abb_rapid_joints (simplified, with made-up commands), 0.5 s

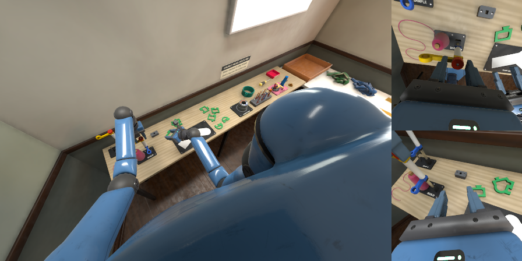R joints 5 -3 101 36 -54 135, 573 -152 158, 71 41 -57, 50 -87 0, 47. L joints -21 38 68 0 -106 -162, 610 16 211, 0 0 -100, -4 -100 0, 44. Torso joints 831. Base. Camera 89 -39 895, 46 -31 -83, -56 -83 0
T_ROB_R: MoveAbsJ [4.8,-3.2,100.8,35.6,-53.8,135.4], v10, fine, tool0;
T_ROB_R: g_MoveTo 47.3;
T_ROB_L: MoveAbsJ [-20.7,37.8,68.3,-0.2,-106.2,-161.9], v10, fine, tool0;
T_ROB_L: g_MoveTo 43.5;
Set_torso [831.4];
Set_base [0.0,0.0,0.0];

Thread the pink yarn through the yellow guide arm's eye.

T_ROB_R: MoveAbsJ [4.8,-3.3,100.9,35.5,-53.8,135.4], v10, fine, tool0;
T_ROB_L: MoveAbsJ [-20.4,37.4,73.4,0.1,-109.9,-159.1], v50, fine, tool0;
T_ROB_L: g_MoveTo 23.5;
Set_base [-0.1,0.0,0.0];
